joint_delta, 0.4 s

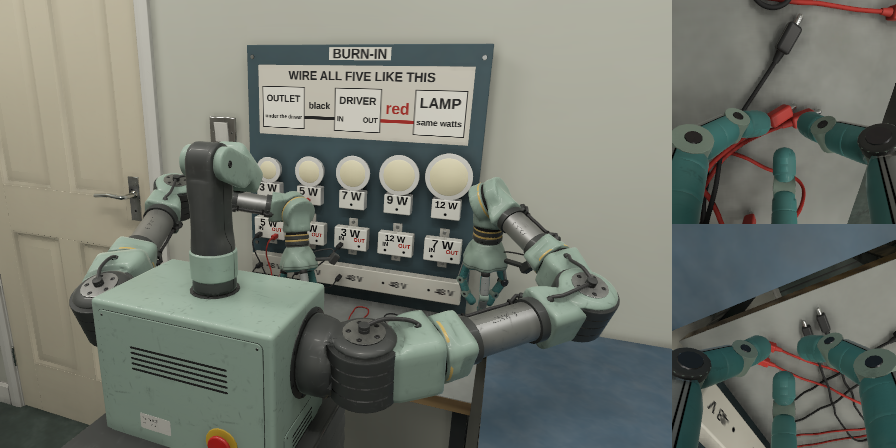R joints 97 55 -73 96 -141 138 42, 509 -351 133, 12 -1 -99, -60 80 -8, 24, tips 0 -20 147, 17 10 147, -17 10 147. L joints 110 24 -108 91 -84 92 -108, 473 63 60, -22 -17 -96, -74 -62 28, 24, tips 0 20 146, 18 -10 147, -17 -10 146. Torso joints 197. Base. Camera -505 -367 583, 91 32 -28, 34 -94 2

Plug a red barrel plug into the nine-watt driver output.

R500500500500500500500501t500500500i500501500m500501500 L455480497453517521357499t500499500i500500500m500500500 B500500500
